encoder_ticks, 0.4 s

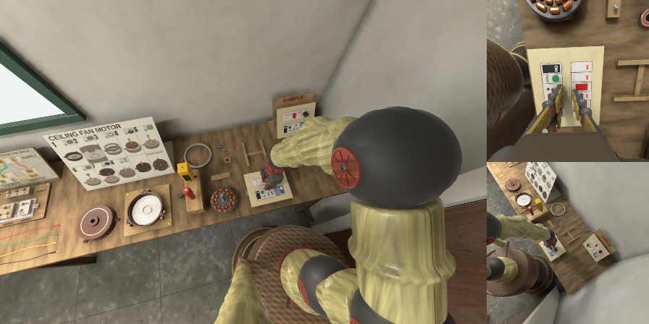R joints -34 -5 51 112 0 21 -90, 333 204 71, 0 0 -100, 83 56 0, 19. Torso joints 239. Camera 32 215 908, 39 15 -91, 35 -94 0
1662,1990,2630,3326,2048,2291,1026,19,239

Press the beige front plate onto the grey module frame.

1662,1990,2630,3326,2048,2291,1026,0,239
